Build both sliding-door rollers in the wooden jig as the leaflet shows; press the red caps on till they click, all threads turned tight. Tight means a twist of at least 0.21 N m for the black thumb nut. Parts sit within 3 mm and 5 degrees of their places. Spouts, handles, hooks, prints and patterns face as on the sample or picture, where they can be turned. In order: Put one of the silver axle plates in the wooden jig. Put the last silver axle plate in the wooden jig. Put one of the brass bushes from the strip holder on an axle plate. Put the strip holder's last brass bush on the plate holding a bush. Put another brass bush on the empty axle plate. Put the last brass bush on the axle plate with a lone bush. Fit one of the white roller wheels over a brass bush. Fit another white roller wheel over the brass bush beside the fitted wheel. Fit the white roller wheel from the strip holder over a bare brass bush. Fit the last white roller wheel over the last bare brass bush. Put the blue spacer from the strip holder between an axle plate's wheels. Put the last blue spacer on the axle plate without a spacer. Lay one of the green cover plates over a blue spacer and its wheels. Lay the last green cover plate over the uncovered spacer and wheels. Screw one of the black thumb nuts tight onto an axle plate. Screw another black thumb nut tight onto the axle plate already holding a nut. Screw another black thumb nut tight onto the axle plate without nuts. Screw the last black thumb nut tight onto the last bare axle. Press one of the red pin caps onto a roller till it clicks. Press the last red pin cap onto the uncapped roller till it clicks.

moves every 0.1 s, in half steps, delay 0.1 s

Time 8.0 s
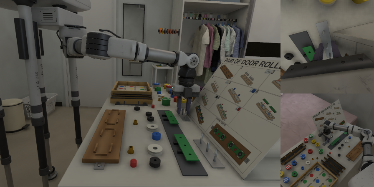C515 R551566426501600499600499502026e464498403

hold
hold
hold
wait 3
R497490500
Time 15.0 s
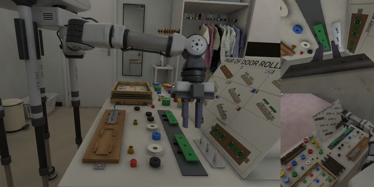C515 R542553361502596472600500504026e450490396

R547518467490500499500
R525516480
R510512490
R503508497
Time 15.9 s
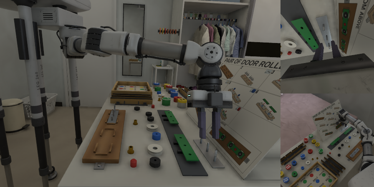C515 R551557355502594467600499505026e464495403

R500504497515558476500
R500512497520582469500
R501518499524594467500
R501524501527602467500
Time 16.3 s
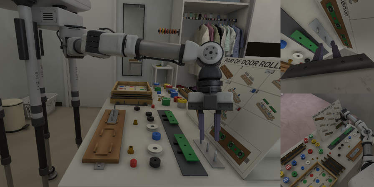C515 R551558355506597476591485461026e463497403

R501524501528604472500
R500526503530604476500
R501524504532602479500
R501520504530594484500
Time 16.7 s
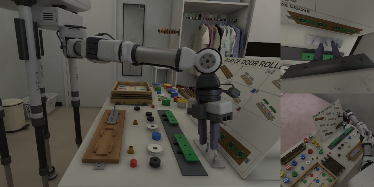C515 R551563355513599490537486408026e463501403

R503514503525576489474
R503506503514544494500
R501502501506518497500
R500500500
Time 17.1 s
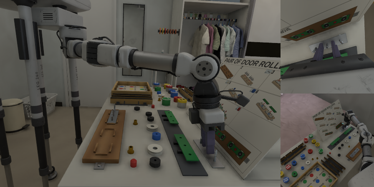C515 R552566355517598499493500400026e464504403

hold
hold
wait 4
R497490500
R493478501
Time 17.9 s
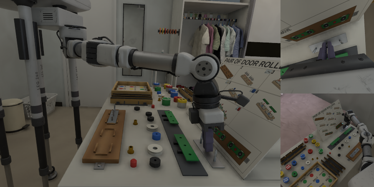C515 R552566355518598499491500400005e463504403

R475460500
R451454502
R418458503
R397472508
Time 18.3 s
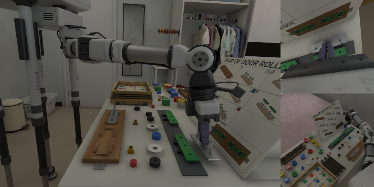C515 R548560356518598498491500400005e455501398

R385484508e367496455
R384494509503502500500
R383498508
R383500508501502501500
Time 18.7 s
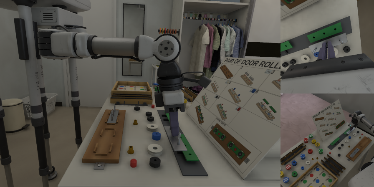C515 R524555357518598498491500400005e428499388

R383500508
R383504508
R387504506
R393506506
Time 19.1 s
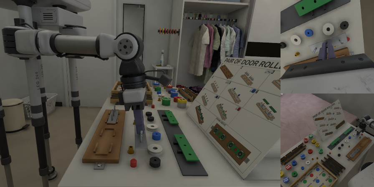C515 R500556358517598498490499401005e403498387

R412510506
R432512506
R460510503
R480508500
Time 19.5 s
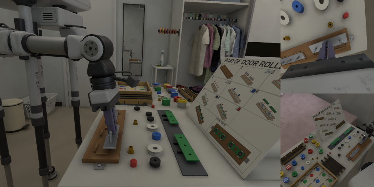C515 R482558359517598498490500400005e386499391

hold
hold
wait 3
R499502501500502500500
R496504504
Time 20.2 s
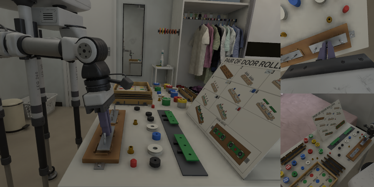C515 R479559359517599498490500400005e383499391

R493506507
R493506504
R499510501
R500512500
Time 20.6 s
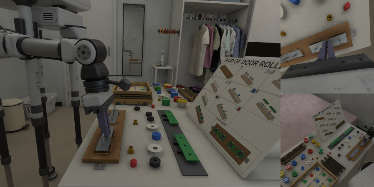C515 R478560360517599498489500401005e382500392

R501512501
R500508500
hold
hold
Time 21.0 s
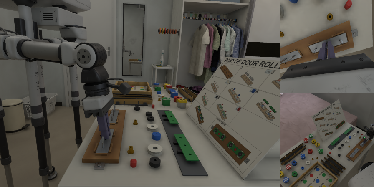C515 R478562360517599498489500401005e382501392

R500502500500502500515
hold
hold
R500502500
hold
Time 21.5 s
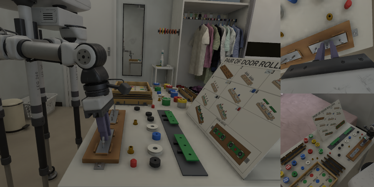C515 R478563360517599498488500401020e382501392

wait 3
R500490500500494500500
R500476500499490501500
R500460500497486503500
R501450507499484504500
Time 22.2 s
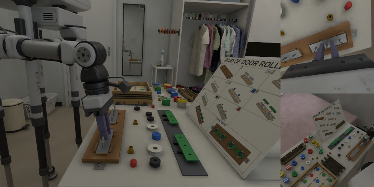C515 R478560360517599498492499400020e382500392

R511454528499484504500
R524466552499484504508
R534480576499484504500
R541486592500484503500
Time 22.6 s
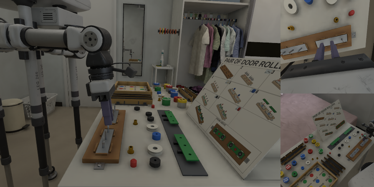C515 R480552366514599498503498400020e384494391

R546490602499484501500e534492491
R549494604497484503500e544492490
R549498604499484504500e554492488
R547500603500484503500
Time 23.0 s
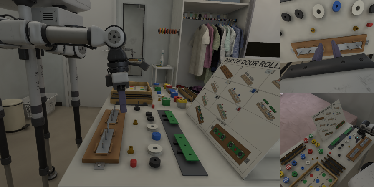C515 R490549386512599498515496401028e391492390

R547500603500482503500
R546502604500482503500
R549500604499484504500
R547502603500484503500
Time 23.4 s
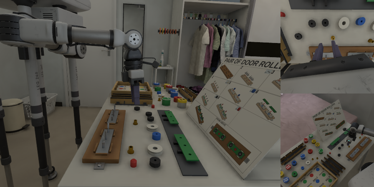C515 R498549405510599499526496403028e405490388

R547502603500484503500
R547502603500484503500
R549502604500484503500
R549504604500484503500
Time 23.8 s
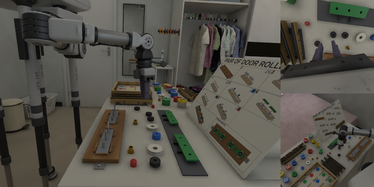C515 R509550429508600499538496408028e424488388

R547506603500484503500
R547506603500482503500e602506533
R547508603500482503500e605512542
R547510603500484503500
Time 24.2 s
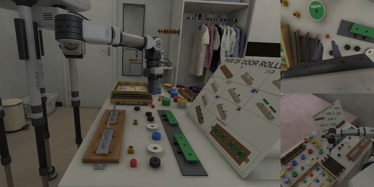C515 R518551448506600499547497412028e445487394

R547512603500484503500
R546516602500484503500
R546520599500484503500
R541524592501484501500
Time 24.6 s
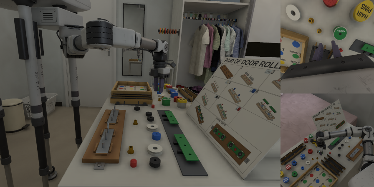C515 R528553473503600500559498419028e466489405

R534530573501486501500
R523530551501488501500
R513524527
R506516511
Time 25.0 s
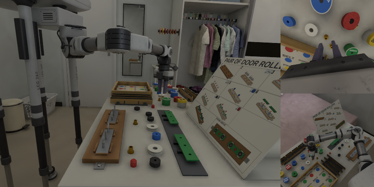C515 R535559489501600500567500426028e479493417

hold
R500502500500498500500
hold
hold
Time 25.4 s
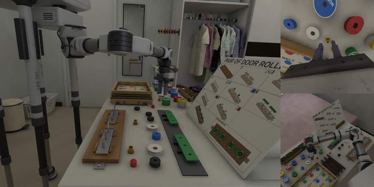C515 R536561490501600501568500426028e480494418

hold
R501506499
R503514500
R503524500
R503530500500500500472
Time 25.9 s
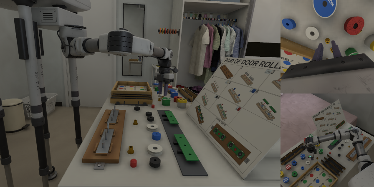C515 R536563490501600501568500427028e480495418

R501524501
R500514500
hold
hold
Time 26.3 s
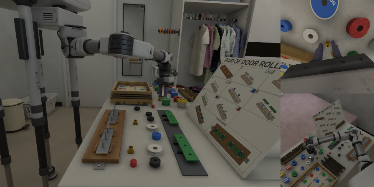C515 R537567490501600501568500427022e481497419

hold
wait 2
R499490499500494500500
R494478494500486500500
R483462480500480500500
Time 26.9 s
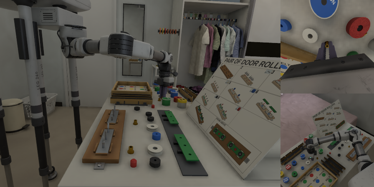C515 R537567490501600501568500427011e481497418

R467454462500476500500
R452454438500476500500
R437462424500476500500
R432472415500474500500
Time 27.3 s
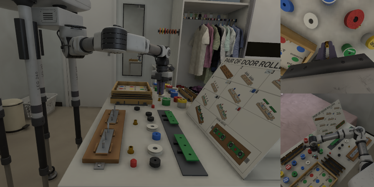C515 R532559484501600500578499438011e473492411

R429478413499474501500e404492435
R429484413499476501500e401502441
R426488413499476501500e395502447
R426490413501474501500e388498454
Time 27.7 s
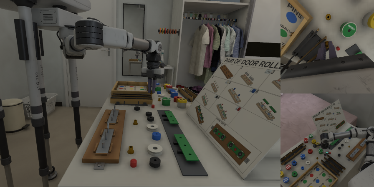C515 R518554467501600500588499453011e454490398

R426494413501474501500
R429496413500476500500
R429498413499476501500
R427500411499476501500
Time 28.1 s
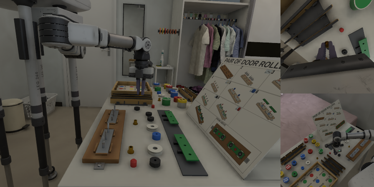C515 R501552446502600501596499472011e429490389

R427500411499474501500
R430500414500474500500
R435502418500476500500
R446504432500478500500
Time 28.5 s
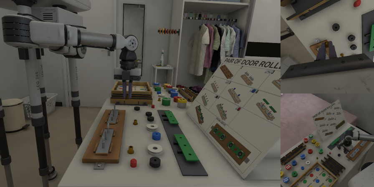C515 R486552427501600500599499490011e404491388

R457504449499482501500
R474504469499488501500
R487504485
R497504494500500500500
